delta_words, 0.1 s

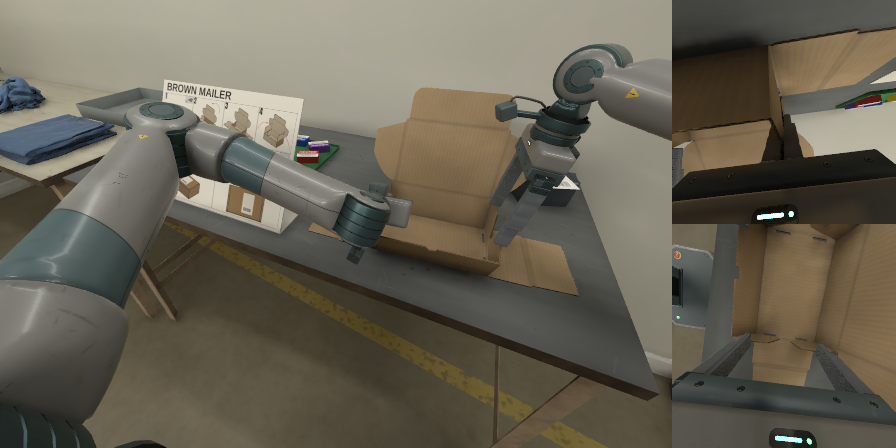R 323 342 439, -11 99 4, 34 0 94, 121. L 117 373 553, 30 43 85, -94 0 34, 2. Base. Head 20 39. Camera 438, 0 63 78, 100 0 0

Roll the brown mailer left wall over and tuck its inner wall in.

R down 6 away 1 tipaway 0 open 1 L down 10 near 1 tipnear 2 close 2 B500500500
